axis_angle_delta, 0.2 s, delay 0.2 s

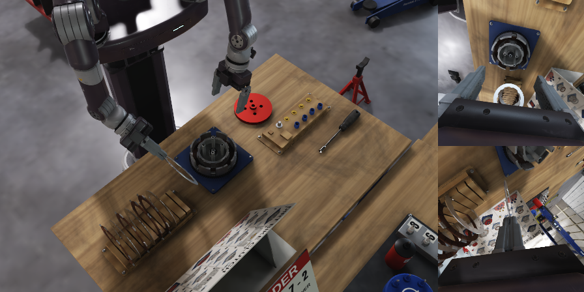R 448 -183 1053, 69 40 -60, -13 89 45, 1. L 426 74 1110, 5 -27 -96, 98 19 0, 94. Base. Camera 1175 -439 2173, -48 30 -82, 56 83 -2

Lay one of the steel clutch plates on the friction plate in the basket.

right position: -3.3 6.6 -1.5; rotation: 0.97 0.25 -0.02 30.5; gripper: 0.0
left position: 0.0 0.0 0.0
base: 0.0 0.0 0.0
